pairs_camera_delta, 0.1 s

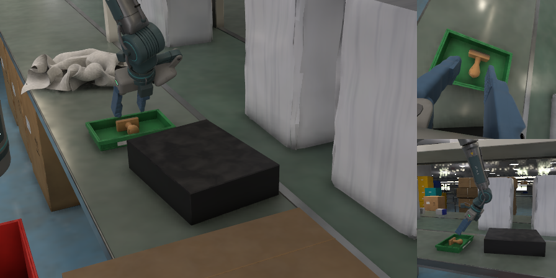R -182 -88 1536, -14 51 85, 91 -28 31, 50. Camera 656, -3 -91 -42

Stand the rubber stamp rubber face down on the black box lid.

position x=+0 y=+5 z=+4 rotation rx=+0.0 ry=+0.2 rz=+0.1
